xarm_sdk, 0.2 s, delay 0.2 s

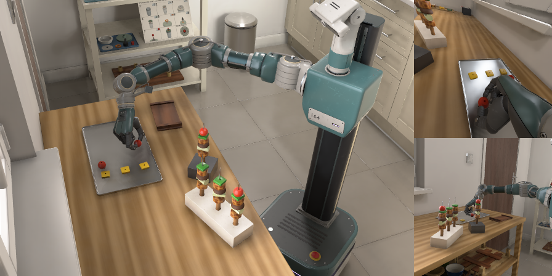R 522 -481 781, -16 33 -93, 93 36 -3, 12, tips 18 27 106, 18 65 108, 6 44 68, -10 41 61, -21 40 55. Base. Camera 1335 469 1820, -61 -48 -63, -63 77 2
arm.set_servo_cartesian([522.0, -480.8, 781.0, -177.9, -21.5, 110.2])
arm.set_gripper_position(109)
arm.move_thumb(17.9, 27.0, 106.4)
arm.move_index(17.9, 64.6, 107.9)
arm.move_middle(6.4, 44.0, 68.0)
arm.move_ring(-9.8, 40.6, 60.9)
arm.move_little(-21.4, 40.3, 54.9)
base.move(0.0, 0.0, 0.0)

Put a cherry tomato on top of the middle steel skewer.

arm.set_servo_cartesian([536.7, -427.6, 829.5, -178.0, -19.9, 110.6])
arm.set_gripper_position(72)
arm.move_thumb(17.9, 29.3, 105.3)
arm.move_index(18.4, 60.8, 106.1)
arm.move_ring(-9.8, 41.6, 58.9)
arm.move_little(-21.4, 40.3, 53.9)
base.move(0.0, 0.1, 0.0)
